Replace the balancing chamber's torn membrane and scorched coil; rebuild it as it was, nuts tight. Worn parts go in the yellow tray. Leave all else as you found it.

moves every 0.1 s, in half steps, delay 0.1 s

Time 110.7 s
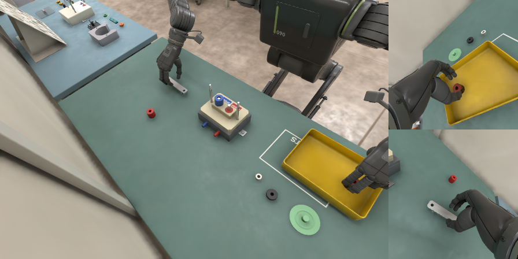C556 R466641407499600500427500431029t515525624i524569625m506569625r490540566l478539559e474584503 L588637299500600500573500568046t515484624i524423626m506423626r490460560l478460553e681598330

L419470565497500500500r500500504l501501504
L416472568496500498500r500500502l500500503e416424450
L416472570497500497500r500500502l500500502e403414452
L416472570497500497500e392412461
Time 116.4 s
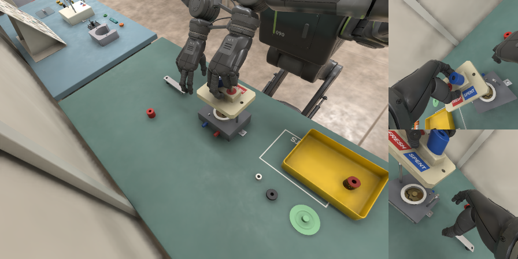C556 R492623380500600501444500417081t515498625i524594625m506594626r490540566l478539559e472567472 L512603347508599491573500569032t515477624i523430625m506430625r490457556l478458551e596550329

R557490446500488500500 L505538398e531540462
R555498448500490500500 L507540400e528538467
R554506449498492501500 L504540399
R546522455498494501500 L505544401
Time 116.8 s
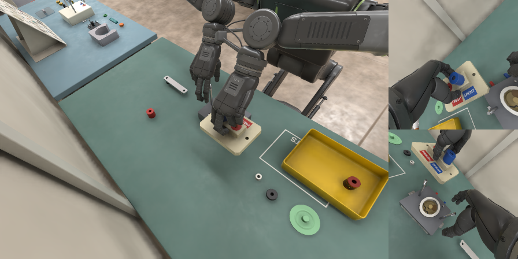C556 R504621368500600501452501412081t515498625i524594625m506594626r490540566l478539559e474563457 L513612324509599492573500569032t515477624i523430625m506430625r490457556l478458551e603558321

R538536464 L505546401
R524548478499498498500 L504548402
R511552491 L502548403
R503548500e497522484 L503550405
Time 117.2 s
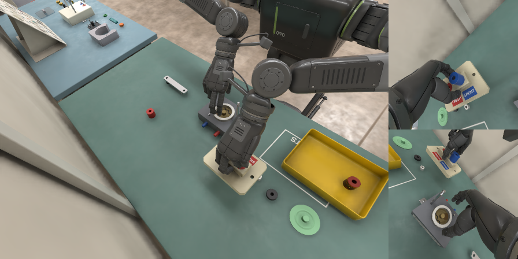C556 R512629360500600500455500411081t515498625i524594625m506594626r490540566l478539559e477565446 L514623303508599492573499569032t515477624i523430625m506430625r490457556l478458551e607567316

R501540504 L503548408
R503528503 L504550409
R501518504 L504550415
R500508503 L502544442
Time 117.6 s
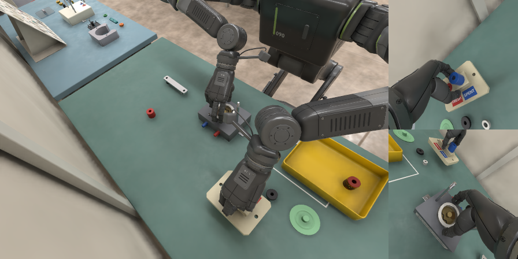C556 R512638360500600500455500411081t515498625i524594625m506594626r490540566l478539559e476570443 L515635282509599492573499569032t515477624i523430625m506430625r490457556l478458551e607576312

L499534470
L498522491
Rm501501500 L500514500
hold
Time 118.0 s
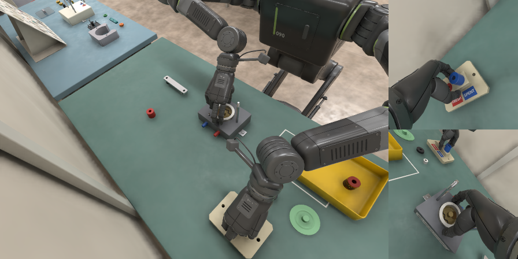C556 R512639360500600500455500411081t515498625i524594625m506594626r490540566l478539559e476570443 L515644273508599492573500569032t515477624i523430625m506430625r490457556l478458551e605582312

L501498504
hold
hold
Rt500504500i500495500m500495500 L500498503t501486497i499507499m500507498
Lt501500500i500501500m500501500
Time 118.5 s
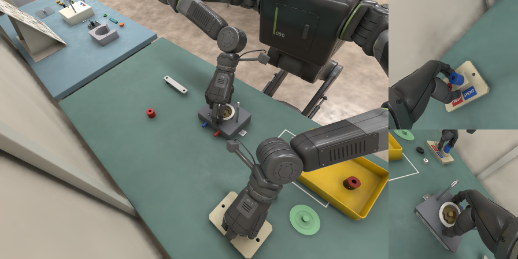C556 R512639360500600500455500411081t515499625i524594625m507595625r490540566l478539559e476570443 L515645273508599492573500569032t515477624i523430625m506430625r490457556l478458551e605583311

Rt500504500i500495500 Lt500501500i500499500m500499500
R501500502t500504500i500495500m500495500 Lt500501500i500498500m500498500
Rt500504500i500495500m500495500 Lt500501500i500498500m500498500
Rt500499500i500499500m500495500 L500496503t500502500i500497500m500497500
Rm500495500 L501484502t500504500i500497500m500497500
